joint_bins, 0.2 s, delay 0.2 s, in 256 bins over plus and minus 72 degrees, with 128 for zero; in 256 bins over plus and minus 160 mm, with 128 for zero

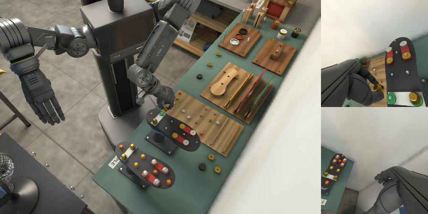R joints 6 122 25 100 -64 76 -158, 434 -368 476, 0 0 -100, 100 0 0, 81, tips 13 -10 103, 18 89 104, 3 90 105, -11 90 102, -24 88 86. L joints 133 -7 -127 96 110 -81 138, 465 -13 230, -1 1 -100, -57 -82 0, 6, tips 13 -25 105, 13 -51 106, 5 -37 56, -8 -35 50, -18 -34 45. Torso joints 661. Base. Camera 891 -315 1015, -47 30 -83, 52 85 2

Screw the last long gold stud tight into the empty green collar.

128 128 128 128 128 128 128 255 128 128 128 128 128 128 128 128 128 128 128 128 128 128 128 128 128 128 128 128 129 129 0 128 128 128 128 128 128 128 128 128 128 128 128 128 128 128 128 128 128 128
